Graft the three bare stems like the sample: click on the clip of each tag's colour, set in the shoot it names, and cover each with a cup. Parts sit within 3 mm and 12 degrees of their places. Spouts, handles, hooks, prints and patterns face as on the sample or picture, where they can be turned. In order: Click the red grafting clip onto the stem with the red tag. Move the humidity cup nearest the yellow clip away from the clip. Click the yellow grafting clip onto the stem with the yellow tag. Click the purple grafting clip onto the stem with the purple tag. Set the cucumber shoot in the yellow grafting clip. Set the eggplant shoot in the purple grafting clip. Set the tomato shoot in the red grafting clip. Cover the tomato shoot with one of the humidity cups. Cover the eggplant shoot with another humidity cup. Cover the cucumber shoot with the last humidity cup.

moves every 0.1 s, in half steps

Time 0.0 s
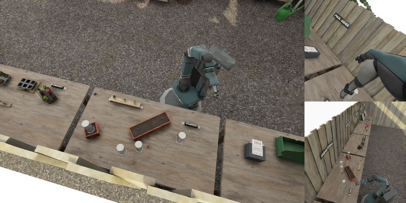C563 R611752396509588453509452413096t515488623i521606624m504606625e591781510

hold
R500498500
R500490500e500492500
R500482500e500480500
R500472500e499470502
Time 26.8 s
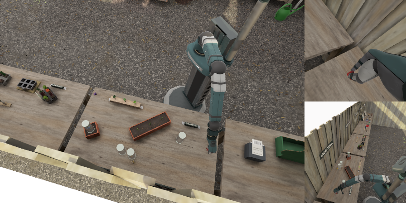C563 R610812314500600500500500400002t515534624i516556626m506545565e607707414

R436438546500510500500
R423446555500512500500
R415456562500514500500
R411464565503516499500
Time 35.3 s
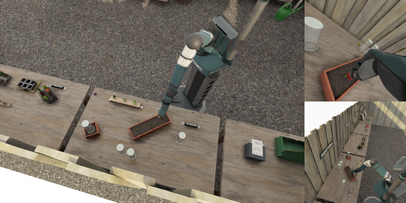C563 R529809375500600499443499418000t514541624i517549625m506544572e567681438

R499516502t502514495i502488495m500500497
Rt506537479i508464476m500500497
Rt504524490i504478489
R499508502t504515494i503486494m500499500
R499500502t503498499i500503499m500500504
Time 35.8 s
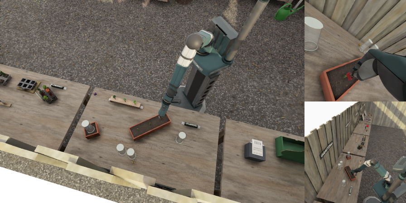C563 R528809375500600500443500418000t513542624i517550625m506543569e567681439

R499492502t502487500i498514500m500500505
R498484504t502487500i499515500m500500504
R487474509500504500500t501490501i499512501m500500502
R471472517500506500500
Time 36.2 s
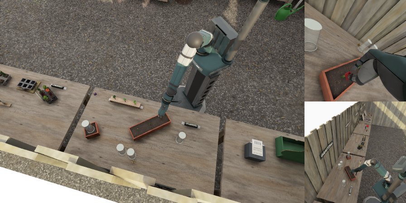C563 R527806376500600500442500418009t515530624i516564625m507543574e568679440

R453486526500510500500
R442502531500512500500t500499500
R447514529500512500500
R460516522500508500500
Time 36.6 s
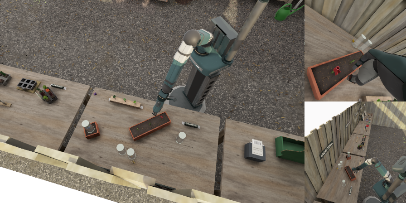C563 R518805382500600500436500423011t515528624i516565626m507543574e563679443

R479512512
R491504504500502500500
hold
hold
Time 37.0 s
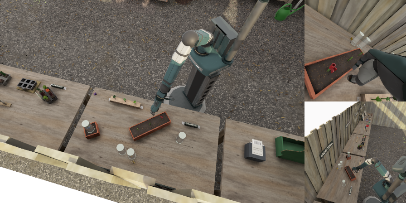C563 R515806383500600500435500424012t515528624i516565626m507543574e562680444

B500500499
B500500492
B500500479
R499500502 B500500464
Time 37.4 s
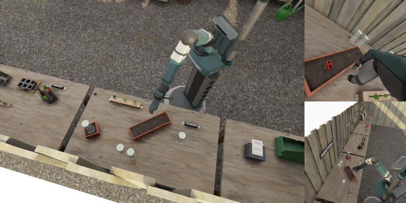C563 R510806387500600500432500427012t515528624i516565626m507543574e560680445

B500500450
R498500504 B500500439
R499500502 B499500430
R499500502 B499500425
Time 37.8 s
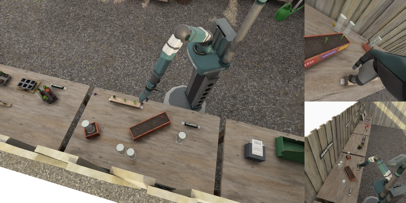C563 R491807409500600500420500440012t515528624i516565626m507543574e551680456

B499500424
B499500426
B499500431
B499500438
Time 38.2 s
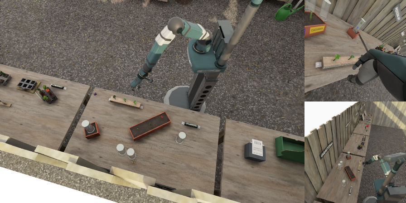C563 R474807438500600500409500458012t515528624i516565626m507543574e543680472

R500500500 B499500450
B499500464
R501500498 B499500479
B500500494
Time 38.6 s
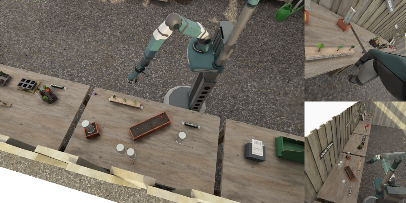C563 R469807452500600500406500467012t515528624i516565626m507543574e540680481

R501500498 B505500508
B512500521
R498500499 B520500537
B527501551
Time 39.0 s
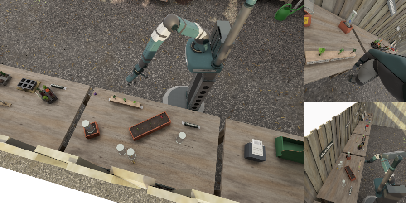C563 R466806444500600500407500462012t515528624i516565626m507543574e536680478

R499500497 B533502564
B538503573
R501502498 B543504580
B547505585
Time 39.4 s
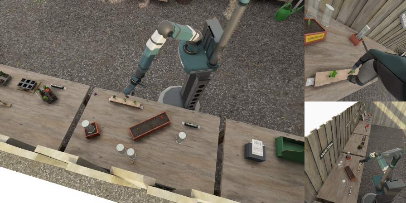C563 R464806415500600500416500445012t515528624i516565626m507543574e527680463

B550505588
R501500498 B551505587
B551505586
B549505583
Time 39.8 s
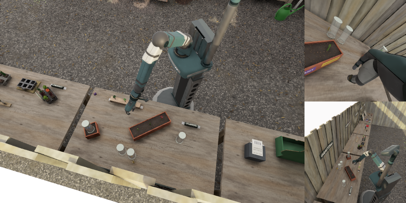C563 R469807379500600500432500427012t515528624i516565626m507543574e518680441

B547505579
B543505571
B539504563
R500498500 B533504551
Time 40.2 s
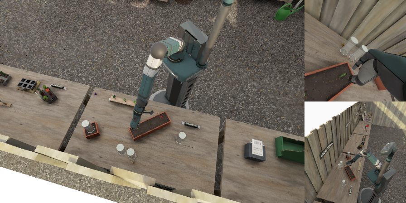C563 R480807351500600500449500414012t515528624i516565626m507543574e516680420

R499498502 B527503540
B520503528
R499500502 B512502516
R498500504
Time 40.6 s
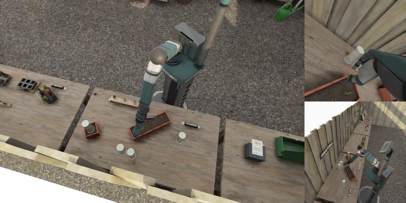C563 R484807340500600500455500411012t515528624i516565626m507543574e515680411

hold
hold
hold
R499500497
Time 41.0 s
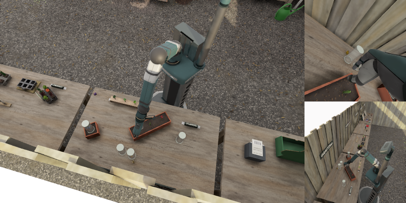C563 R484807341500600500455500411012t515528624i516565626m507543574e515680411

hold
hold
hold
hold
R498498499t500499500i500502500 B500500500
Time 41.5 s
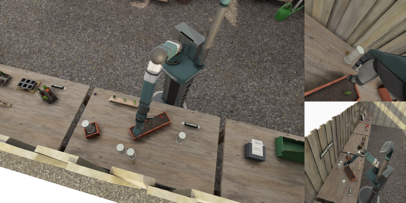C563 R484807340500600500455500411012t515528624i516565626m507543574e515680411

R496486491t500487500i500513500
R492472480t500475500i500525500
R484468461t500477500i500523500
R476468441
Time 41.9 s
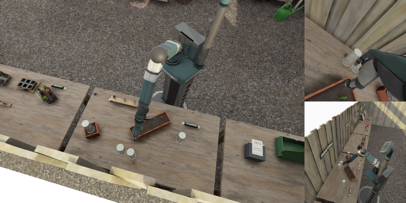C563 R483802336500600500455500411043t515507625i515587626m507543574e515679411

R469474424500498500500
R465476413
R463484412
R465490418
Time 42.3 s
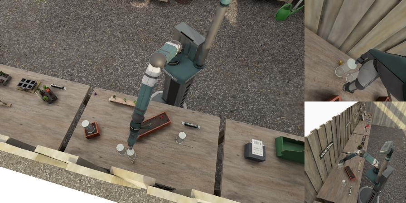C563 R476797319500600501456501410051t515502624i516592626m507543574e514687406

R473502433
R480512450
R488516471
R493516487499498502500
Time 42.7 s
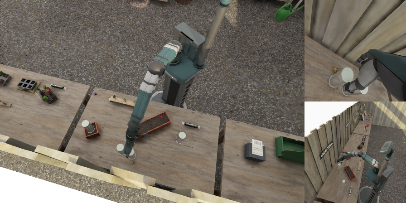C563 R471799308501600501456501410051t515502624i516592626m507543574e512697402

R497510496
hold
R500502500
hold
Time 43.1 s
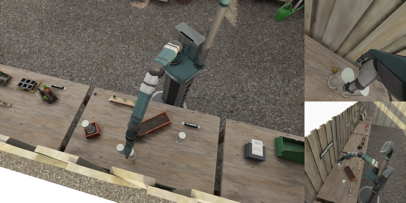C563 R471800308500600500457500410051t515502624i516592626m507543574e512699401

hold
hold
R499510502t500505500i500496500
R499522502
R499532502i500496500
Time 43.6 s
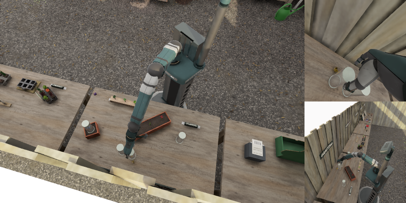C563 R471803308500600500457500410046t515505624i516589626m507543574e511700401

R499534502t500509500i500492500m500500499
R500532500t500501500i499500500m500500501
R500526500i500501500m500500501
R500518500
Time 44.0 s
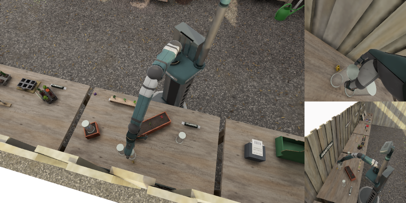C563 R471809308500600500457500410042t515508624i515586626m507543574e511705399

R500510500
Rt500499500
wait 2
Rt500505500i500496500
hold
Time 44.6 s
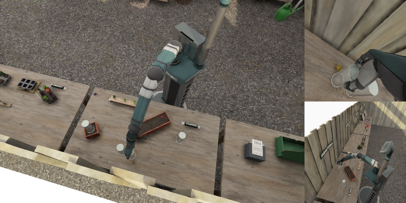C563 R471811308500600500457500410042t515508624i516586626m507543575e511705399

hold
Rt500504500i500496500
Ri500496500
Rt500503500i500496500
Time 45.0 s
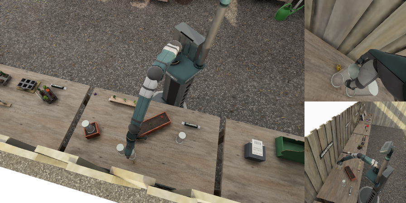C563 R471811308500600500457500410034t515513624i516581626m507543575e511705399

Rt500503500i500495500
Rt500504500i499495500
Rt500501500i500499500
Rt500505500i500496499m500500498
Rt501507499i501494499m500500497
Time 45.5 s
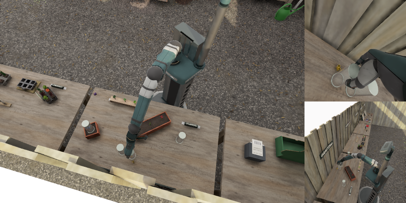C563 R471811308500600500457500410031t515515624i515578625m507543574e511705399

Rt501508499i501493499m500500497
Rm500500497
Ri500493499m500500497
Rm500500497
Rm500500497
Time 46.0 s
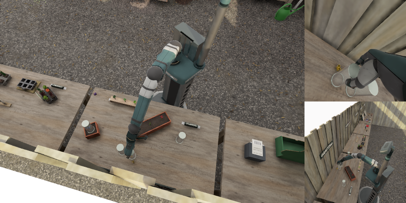C563 R471811308500600500457500410030t515515624i515577625m507544569e511705399

hold
R499494502t500507499m500500497
R499484502
R510474503
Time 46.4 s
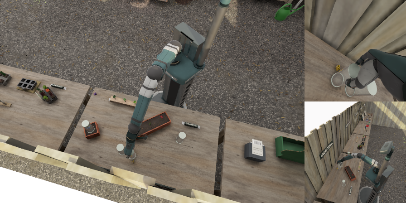C563 R471809308500600500457500410030t515515624i515577625m507544565e511704400

R529468505500498500500m500501499
R554472509500494500500
R578482514500490500500
R594490518500486500500
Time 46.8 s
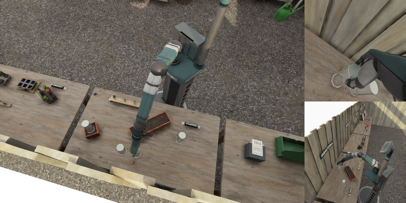C563 R483804310500600500462500408031t515515624i515577625m507544565e515696401

R600496519500486500500
R602498520500486500500
R604502521500484500500
R598504518501484498500
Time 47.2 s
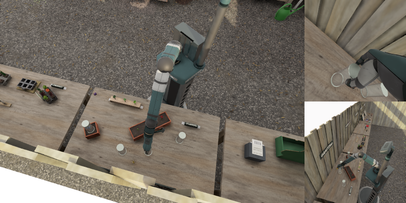C563 R504804315499600499472499404031t515515624i515577625m507544565e524688402

R589508515501486498500t499507499i501493499
R570514513501490498500
R547524508500492500500
R527524505
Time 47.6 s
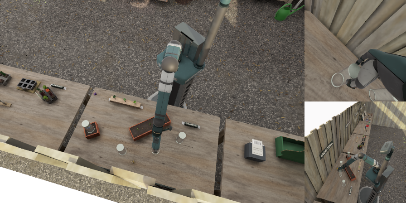C563 R516808317500600500479500402031t514515624i515577625m507544565e530687401

hold
R503502499501500498500
hold
hold
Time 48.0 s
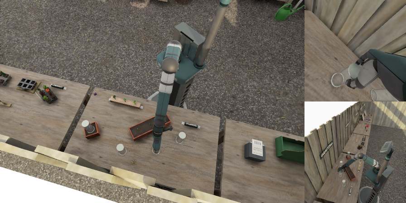C563 R517809317500600500479500402031t514515624i515577625m507544565e531688400

R502504501
R502508501
R500510500
R499508502
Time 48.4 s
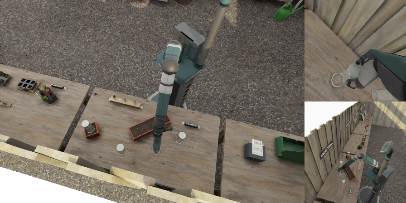C563 R517810317500600500479500402031t514515624i515577625m507544565e531689400

R499504502
R500502500
hold
hold
hold
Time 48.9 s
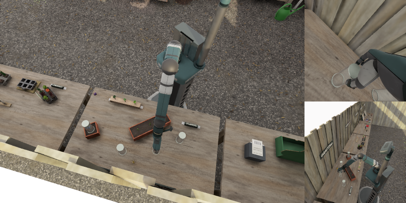C563 R517811317500600500479500402032t514514624i515578625m507544565e531689399

Rt500503500i500497500
Rt500499500i500499500
Rt500498500i500502500
Rt500496500i500504500
Rt500492500i500509500m500499502
Rt501494500m500499505
Rm500500506
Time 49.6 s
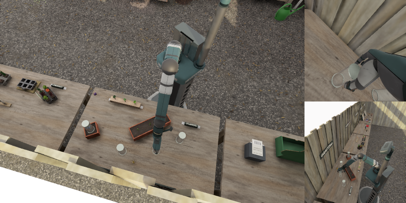C563 R517811317500600500479500402043t514507624i515586625m507543568e531689399

Ri500501500m500500506
R499496502m500500504
R499488502m500500503
R500476500
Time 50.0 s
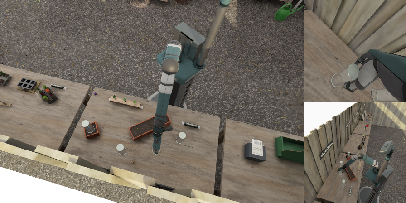C563 R517809317500600500479500402044t515507624i515587625m507544573e531688400

R500464500
R500460500
R500464500
R500476500
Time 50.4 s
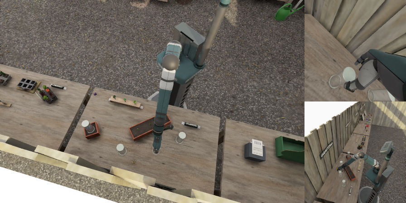C563 R517802317500600500479500402044t515507624i515587625m507544574e531683403

R499488502
hold
hold
hold
R488490492500502500500t500513500i500488500
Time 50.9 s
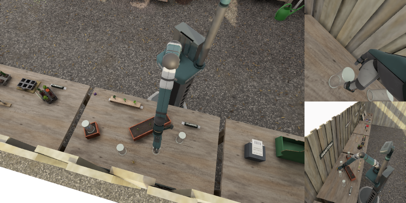C563 R517801317500600500479500402044t515507624i515587625m507544574e531682403

R474482485500504500500
R452488476500506500500t500512500i500488500
R434500467500510500500t500509500i500488500
R420514460500512500500t500508500i500495500
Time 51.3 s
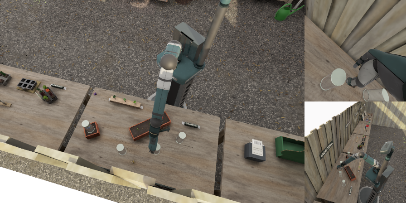C563 R508799312500600500474500403022t515521624i515571626m507544574e528685402

R412520453500512500500t500507500i500494500
R409528454499512502500t501500500i501495499
R409532454497510501500t500502500i500497500
R414546457499510502500t500502500i500497500
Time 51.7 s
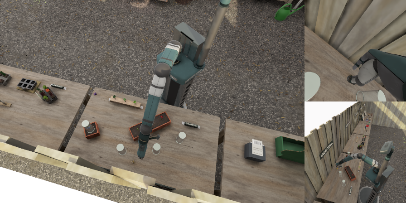C563 R490804303500600500467501406014t515525624i516565625m507544574e520699398

R423556461500508500500t500506499i500495499m500500497
R437570470499508502500t500501500i500499500m499500500
R452576476497506501500i500503500m500500501
R469572487m500500502
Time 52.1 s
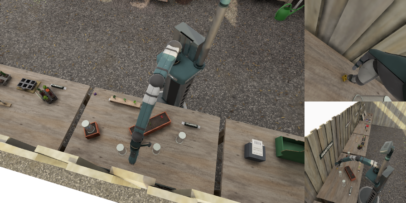C563 R477818296500600501462501408010t515529624i516564625m506544573e514722395

R485560495
R495540497
R498524499
R498512499
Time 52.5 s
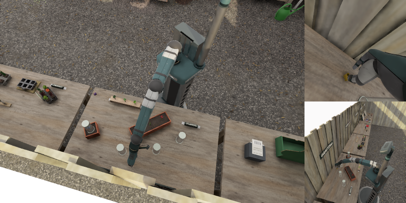C563 R475827295500600500461500408012t515528624i516566625m506544574e513733395

R500506500
R500502500
hold
hold
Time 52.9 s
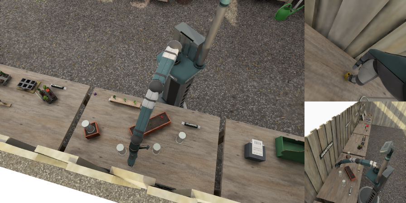C563 R475828295500600500461500408012t515528624i516566625m506544574e513734395

R498508499
R498514499
R498522499
R498520499
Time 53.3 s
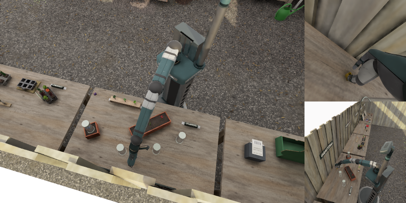C563 R474831294500600500461500408012t515528624i516566625m506544574e513738395

R499522502
R498516499
R500512500
R500506500
